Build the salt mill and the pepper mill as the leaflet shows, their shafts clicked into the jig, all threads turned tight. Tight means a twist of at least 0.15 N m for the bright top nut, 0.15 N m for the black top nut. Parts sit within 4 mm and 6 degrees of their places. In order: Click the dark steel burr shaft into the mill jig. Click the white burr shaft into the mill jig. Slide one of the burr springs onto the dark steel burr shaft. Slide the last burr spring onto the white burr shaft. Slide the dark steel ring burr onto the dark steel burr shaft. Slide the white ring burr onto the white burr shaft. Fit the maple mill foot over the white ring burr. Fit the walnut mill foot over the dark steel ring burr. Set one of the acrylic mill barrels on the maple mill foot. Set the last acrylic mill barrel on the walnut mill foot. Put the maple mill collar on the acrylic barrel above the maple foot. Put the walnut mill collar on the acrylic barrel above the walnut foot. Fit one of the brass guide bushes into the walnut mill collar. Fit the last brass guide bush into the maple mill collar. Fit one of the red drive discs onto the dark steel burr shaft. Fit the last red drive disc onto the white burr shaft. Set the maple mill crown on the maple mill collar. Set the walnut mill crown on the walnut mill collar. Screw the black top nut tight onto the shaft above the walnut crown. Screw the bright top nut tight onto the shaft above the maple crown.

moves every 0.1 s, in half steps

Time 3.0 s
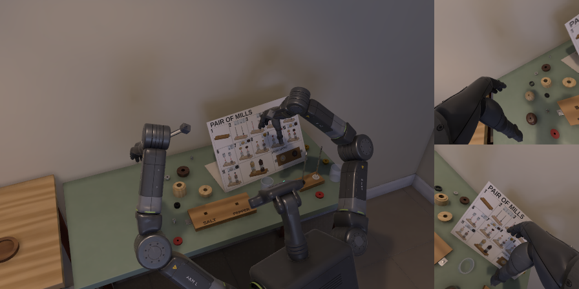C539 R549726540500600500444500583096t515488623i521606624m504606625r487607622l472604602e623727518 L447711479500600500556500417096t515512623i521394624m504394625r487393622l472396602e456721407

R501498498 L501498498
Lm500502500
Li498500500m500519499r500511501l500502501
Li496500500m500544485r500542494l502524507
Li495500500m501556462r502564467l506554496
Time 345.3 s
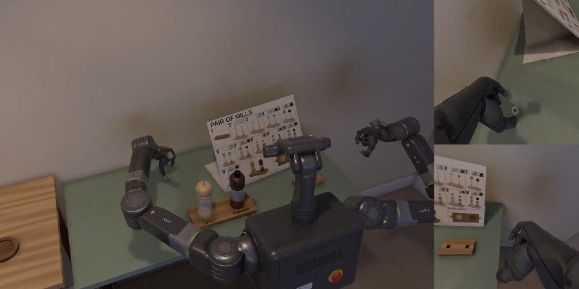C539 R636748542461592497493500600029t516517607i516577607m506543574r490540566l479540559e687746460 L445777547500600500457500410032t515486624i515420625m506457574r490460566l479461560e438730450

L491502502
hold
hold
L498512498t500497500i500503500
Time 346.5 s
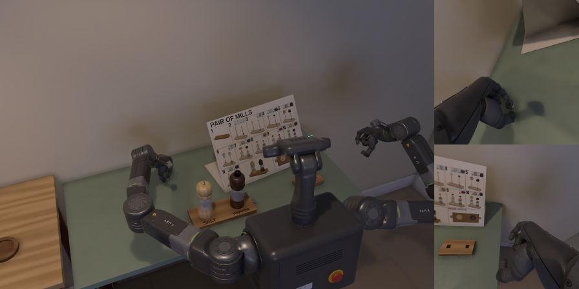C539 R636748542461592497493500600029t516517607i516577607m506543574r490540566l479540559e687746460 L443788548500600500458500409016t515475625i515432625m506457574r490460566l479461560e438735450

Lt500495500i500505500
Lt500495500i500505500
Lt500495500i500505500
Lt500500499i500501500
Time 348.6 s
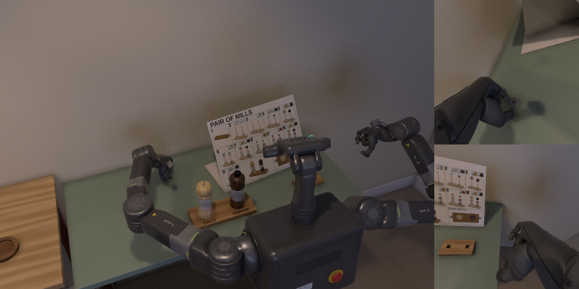C539 R636748542461592497493500600029t516517607i516577607m506543574r490540566l479540559e687746460 L443788548500600500459500409014t515474625i515433626m506457574r490460566l479461560e438735450

Lt500512500
hold
hold
hold
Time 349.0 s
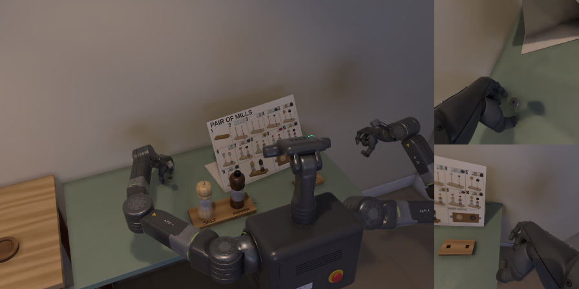C539 R636748542461592497493500600029t516517607i516577607m506543574r490540566l479540559e687746460 L443788548500600500459500409032t515486625i515421625m506457574r490460566l479461560e438735450

L498488498
L498478498
L498460498
L500450498
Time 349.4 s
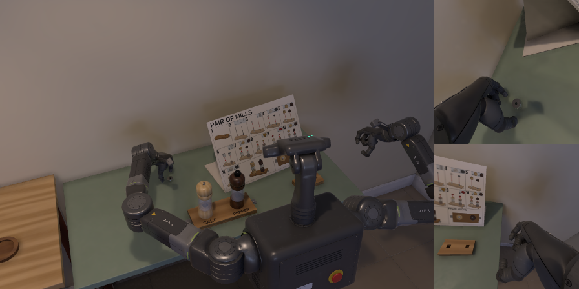C539 R636748542461592497493500600029t516517607i516577607m506543574r490540566l479540559e687746460 L443783548500600500459500409032t515486625i515421625m506457574r490460566l479461560e438733450

L500450498
L501466496
L498480498
hold
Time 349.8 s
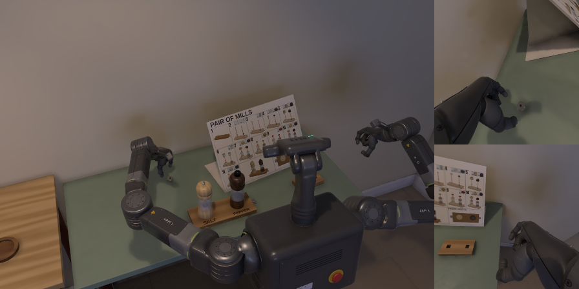C539 R636748542461592497493500600029t516517607i516577607m506543574r490540566l479540559e687746460 L443777547500600500459500409032t515486625i515421625m506457574r490460566l479461560e438730450

hold
hold
L503510494t500495500i500503500
L507524493t500493500i500505500
L512540490t500493500i500505500
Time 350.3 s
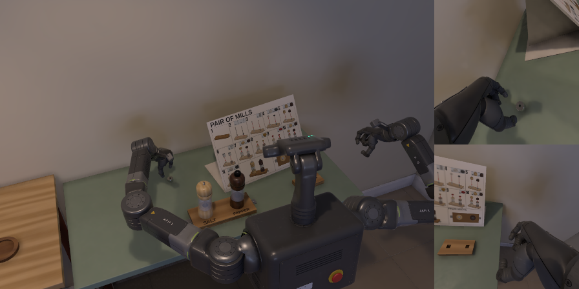C539 R636748542461592497493500600029t516517607i516577607m506543574r490540566l479540559e687746460 L444779547500600500459500409028t515482625i515423625m506457574r490460566l479461560e437731449

L512546490t500495500i500505500
L512540492t500495500i500505500
L509528494t500496500i500506500e497506493
L505512495502498500500t500495500i500506500
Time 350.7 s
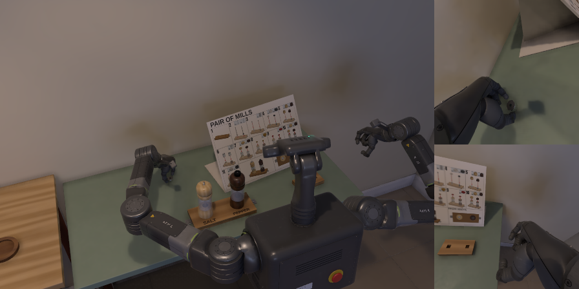C539 R636748542461592497493500600029t516517607i516577607m506543574r490540566l479540559e687746460 L446787546500600500459500409018t515476625i515429626m506457574r490460566l479461560e437735448

Lt500495500i500506500
L498498498t500495500i500506500
Lt500495500i500506500
Lt500495500i500506500
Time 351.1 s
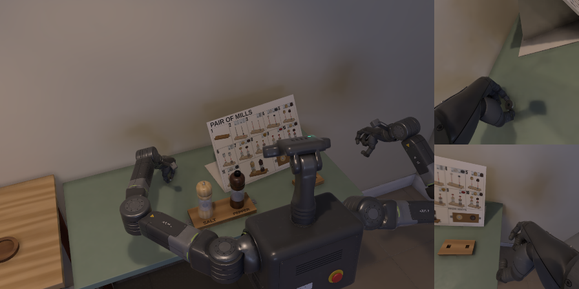C539 R636748542461592497493500600029t516517607i516577607m506543574r490540566l479540559e687746460 L446788546500600500460500409011t515471625i515434626m506457574r490460566l479461560e436734448

Lt500496499i500504499
Lt501492497i502508497m500500498r500500498l500499498
Lt501489496i502511496m500500497r500500497l501500497
hold
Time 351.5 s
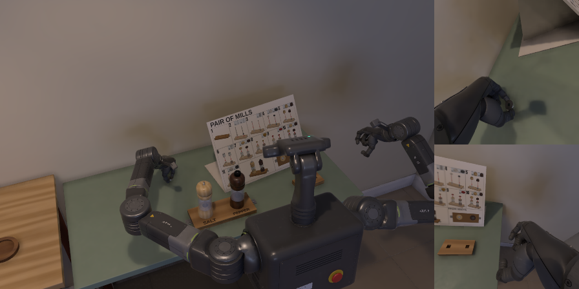C539 R636748542461592497493500600029t516517607i516577607m506543574r490540566l479540559e687746460 L446788546500600500460500409009t515470624i516436625m506457572r490460565l479461558e436734448

Lt501488497i501511497m500500497r500500497l501500497
Lt500497500i500503500m500500497r500500497
Lt500498500i500501500m500500497l500500497
Lt499505503i499496503m500500505r500500504l499500504
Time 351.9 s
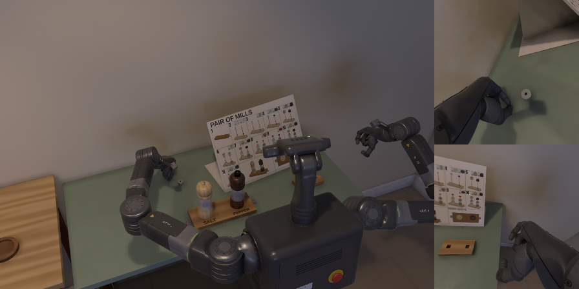C539 R636748542461592497493500600029t516517607i516577607m506543574r490540566l479540559e687746460 L446788546500600500460500409000t516460622i517446623m506457569r491460561l479461555e436734448

Lt499502502i499497502
Lt499501502i499499502
Lt500496501i500504501
Lt500495500
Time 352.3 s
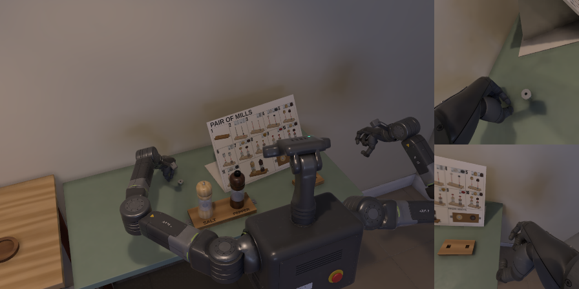C539 R636748542461592497493500600029t516517607i516577607m506543574r490540566l479540559e687746460 L446788546500600500460500409000t515462625i516444626m506457574r491460566l478461559e436734448

Lt500503500i500498500
Lt500511500i499490499
Lt500517500i499484499
Lt500519500i499479498
